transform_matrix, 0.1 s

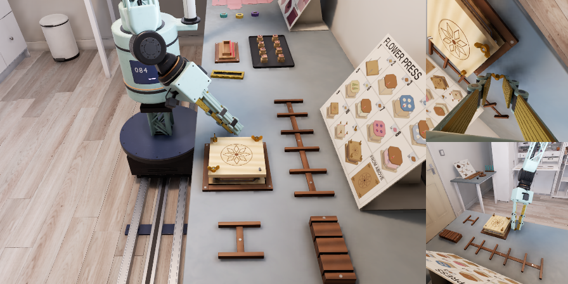R 672 378 44, 0 63 -77, -76 -50 -41, 31. Base. Camera 1473 364 674, -75 -4 -65, -2 100 -4
matrix: 0.650 -0.760 -0.001 0.672 -0.588 -0.504 0.633 0.378 -0.481 -0.411 -0.774 0.044; gripper: 0.031
base: 0.000 0.000 0.000

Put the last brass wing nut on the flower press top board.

matrix: 0.735 -0.677 0.042 0.670 -0.581 -0.596 0.554 0.380 -0.350 -0.432 -0.831 0.043; gripper: 0.025
